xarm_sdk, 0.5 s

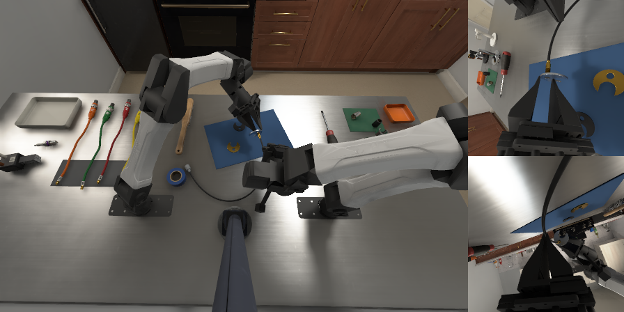R 180 -95 924, 79 6 -61, 5 99 16, 2. L 311 -74 940, -47 -62 -63, -8 74 -67, 22. Camera -95 1 1487, 48 1 -88, 1 -100 0
right.set_servo_cartesian([180.0, -95.4, 923.5, 165.3, 50.9, 165.7])
right.set_gripper_position(27)
left.set_servo_cartesian([310.6, -74.0, 939.9, -133.0, -23.0, 163.2])
left.set_gripper_position(244)

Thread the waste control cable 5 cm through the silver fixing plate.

right.set_servo_cartesian([181.7, -96.4, 923.4, 165.4, 50.9, 165.6])
right.set_gripper_position(0)
left.set_servo_cartesian([311.5, -74.7, 940.1, -133.0, -23.0, 163.1])
left.set_gripper_position(131)
